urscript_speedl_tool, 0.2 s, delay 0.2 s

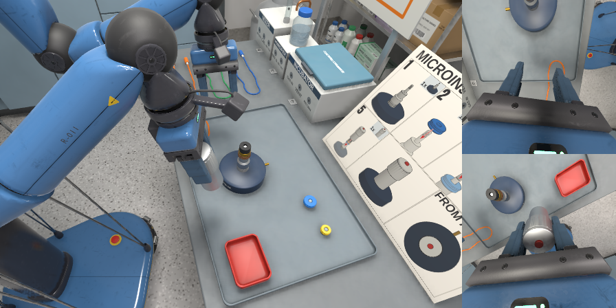R -33 384 279, 26 97 0, -2 0 -100, 46. L -9 428 503, 13 97 -20, -99 11 -9, 55. Camera 564, 3 79 62, 100 -4 0

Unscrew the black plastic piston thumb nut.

speedl(in_tool([-0.134, 0.165, -0.032, 0.03, 0.44, -0.07]), a=5) # right
rq_move(157) # right
speedl(in_tool([0.139, -0.105, 0.022, -0.30, -0.17, 1.34]), a=5) # left
rq_move(130) # left
